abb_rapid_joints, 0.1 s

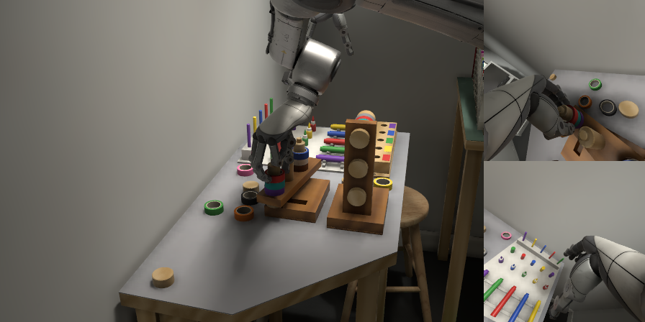R joints 50 74 -20 118 -110 92 -134, 547 -293 245, 0 0 -100, 100 0 0, 104, tips 9 -10 133, 25 112 135, 7 113 135, -11 113 131. L joints 109 41 -112 103 -100 81 -42, 574 144 99, 0 0 -100, -57 -82 1, 36, tips 14 -23 135, 26 -76 136, 7 -75 136, -12 -47 60. Torso joints 659. Base. Camera 317 1044 558, 31 -85 -42, -95 -32 -5
T_ROB_R: MoveAbsJ [50.1,74.1,-20.2,118.2,-110.3,91.9,-133.5], vmax, fine, tool0;
T_ROB_R: g_MoveTo 103.7;
T_ROB_R: Set_thumb [8.8,-10.0,133.1];
T_ROB_R: Set_index [24.9,112.2,134.9];
T_ROB_R: Set_middle [6.5,112.7,135.3];
T_ROB_R: Set_ring [-11.4,113.1,131.4];
T_ROB_L: MoveAbsJ [108.6,41.3,-112.2,103.2,-99.5,81.4,-42.4], vmax, fine, tool0;
T_ROB_L: g_MoveTo 36.4;
T_ROB_L: Set_thumb [14.0,-22.9,134.7];
T_ROB_L: Set_index [26.4,-75.8,135.5];
T_ROB_L: Set_middle [7.1,-75.2,136.1];
T_ROB_L: Set_ring [-11.6,-47.1,60.0];
Set_torso [659.4];
Set_base [0.0,0.0,0.0];

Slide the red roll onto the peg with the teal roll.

T_ROB_R: MoveAbsJ [50.0,74.2,-20.2,118.3,-110.3,91.9,-133.5], vmax, fine, tool0;
T_ROB_L: MoveAbsJ [110.3,42.5,-111.4,103.6,-98.1,82.3,-43.9], vmax, fine, tool0;
T_ROB_L: g_MoveTo 36.8;
T_ROB_L: Set_thumb [14.2,-23.2,134.4];
T_ROB_L: Set_index [26.2,-76.2,135.3];
T_ROB_L: Set_middle [7.0,-75.4,135.6];
T_ROB_L: Set_ring [-11.6,-47.2,60.0];
Set_base [0.1,-0.1,0.0];
